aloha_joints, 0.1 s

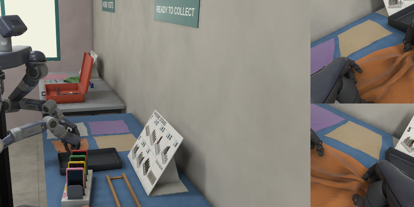R joints 54 34 -102 106 28 -57 34, 391 7 14, -13 25 -96, 88 47 0, 15, tips 18 22 124, 17 60 123, 7 44 68, -10 40 60, -21 40 54. L joints 4 -36 -19 128 -26 -55 48, 317 138 14, 14 -24 -96, -89 -46 -1, 52, tips 16 0 124, 15 -90 125, 6 -43 74, -10 -40 66, -21 -39 59. Torso joints 582. Base. Camera 1176 -1644 820, -19 94 -28, 98 21 4
[0.065, -0.630, -0.333, 2.230, -0.449, -0.964, 0.846, 0.54, 0.016, 0.000, 0.124, 0.015, -0.090, 0.125, 0.006, -0.043, 0.074, -0.010, -0.040, 0.066, -0.021, -0.039, 0.059, 0.945, 0.587, -1.787, 1.855, 0.486, -0.996, 0.585, 0.16, 0.018, 0.022, 0.124, 0.017, 0.060, 0.123, 0.007, 0.044, 0.068, -0.010, 0.040, 0.060, -0.021, 0.040, 0.054, 0.582, 0.000, 0.000, 0.000]

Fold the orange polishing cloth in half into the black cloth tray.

[0.065, -0.630, -0.335, 2.234, -0.451, -0.966, 0.846, 0.62, 0.013, 0.008, 0.123, 0.015, -0.090, 0.125, 0.006, -0.044, 0.075, -0.010, -0.040, 0.066, -0.021, -0.039, 0.059, 0.946, 0.588, -1.786, 1.858, 0.488, -0.999, 0.584, 0.07, 0.016, 0.030, 0.123, 0.016, 0.060, 0.124, 0.007, 0.044, 0.065, -0.010, 0.041, 0.057, -0.021, 0.041, 0.052, 0.582, 0.000, 0.000, 0.000]
